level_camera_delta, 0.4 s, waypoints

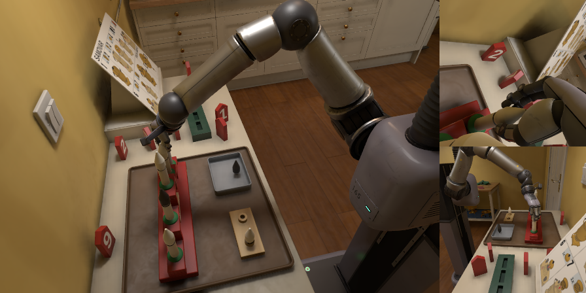R -190 528 577, 0 100 0, -58 0 81, 19, tips 10 23 104, 20 53 105, 5 55 105, -9 36 47. Base. Camera 666, -4 68 73, 100 6 0

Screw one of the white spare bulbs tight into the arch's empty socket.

R503459496500513500516t502493500i500509500m500507500r500499504 B500500500
